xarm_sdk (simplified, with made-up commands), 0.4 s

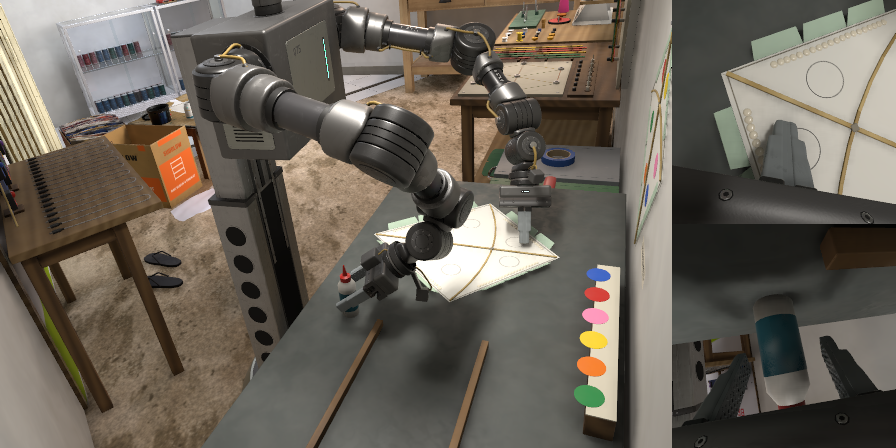R 277 -314 53, -81 -21 -55, 25 -97 0, 68. L 598 -1 16, 7 -57 -82, -99 -12 0, 0. Base. Camera 651 -1077 713, -38 78 -50, 92 36 -14
right.set_servo_cartesian([277.4, -313.8, 52.9, -179.9, 56.6, 14.6])
right.set_gripper_position(523)
left.set_servo_cartesian([598.2, -1.4, 16.2, -180.0, -35.0, -82.8])
left.set_gripper_position(0)
base.move(0.0, 0.0, 0.0)

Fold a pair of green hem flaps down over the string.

right.set_servo_cartesian([336.0, -293.1, 126.7, -179.9, 34.1, 16.1])
left.set_servo_cartesian([597.7, -1.4, 14.1, -180.1, -34.9, -82.8])
